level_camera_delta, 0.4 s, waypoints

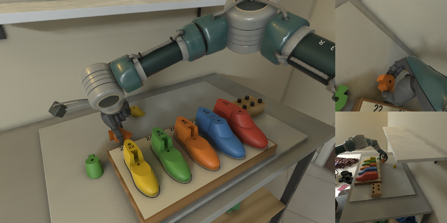R -148 370 473, 17 98 6, -34 1 94, 35, tips 15 19 124, 24 69 125, 6 69 125, -10 40 61, -21 39 55. Base. Camera 1226, -1 54 84, 100 1 0

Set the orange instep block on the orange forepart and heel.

R560440490491545498486t502524495i498489498m499489497r500500497l500501497 B499500500
